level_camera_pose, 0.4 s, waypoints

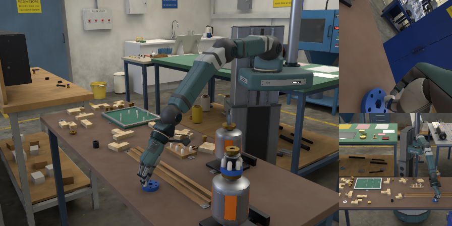R -92 533 968, -26 96 8, -45 -4 -89, 1, tips 15 36 124, 16 60 125, 7 44 63. Base. Camera 569, -1 29 96, 100 2 0
R477633492474596508455496411001t500500500i500500500m500500500 B500500500

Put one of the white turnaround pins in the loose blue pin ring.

R477633492474596508455496411006t500495500i500502500m500501503
